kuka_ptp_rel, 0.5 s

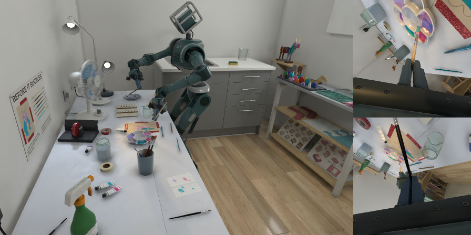R joints 71 -12 -74 57 -83 56 -88, 449 275 205, -14 76 -63, -63 -56 -53, 3. L joints 27 83 -60 108 10 -80 -21, 391 604 110, 33 81 -48, -82 -1 -58, 7. Torso joints 369. Base. Camera 572 1831 685, -23 -88 -42, -97 23 3

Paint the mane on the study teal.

R: PTP_REL {A1 0.00, A2 0.05, A3 0.00, A4 0.09, A5 -0.02, A6 -0.01, A7 0.05}
R: GRIP(0.0)
L: PTP_REL {A1 2.67, A2 -4.63, A3 2.53, A4 -20.06, A5 1.30, A6 14.58, A7 -8.77}
L: GRIP(0.0)
